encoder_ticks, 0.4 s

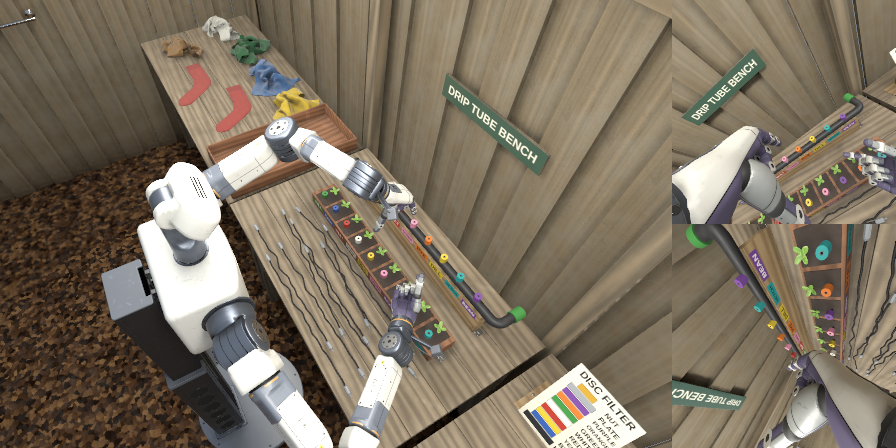R joints 23 67 -38 114 -60 9 -52, 579 -215 1140, 65 58 49, 32 37 -87, 72, tips 15 -12 123, 15 106 124, 6 43 74, -10 40 66, -21 39 60. L joints 108 2 -78 80 69 -98 75, 557 -99 1291, 0 0 -100, -100 0 0, 72, tips 15 12 123, 15 -106 124, 6 -44 75, -10 -40 66, -21 -39 59. Torso joints 786. Base. Camera 88 -646 2204, 28 53 -80, 88 -48 -1
2310,2809,1617,3348,1360,2147,1462,72,15,-12,123,15,106,124,6,43,74,-10,40,66,-21,39,60,3278,2070,1165,2959,2836,936,2898,72,15,12,123,15,-106,124,6,-44,75,-10,-40,66,-21,-39,59,786,0,0,2048

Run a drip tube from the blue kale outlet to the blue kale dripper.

2246,2723,1480,3385,1372,1806,1857,72,15,-12,123,15,106,124,6,43,75,-10,40,66,-21,38,60,3278,2071,1165,2960,2835,936,2899,72,15,12,123,15,-106,124,6,-44,75,-10,-40,66,-21,-39,59,786,0,0,2048
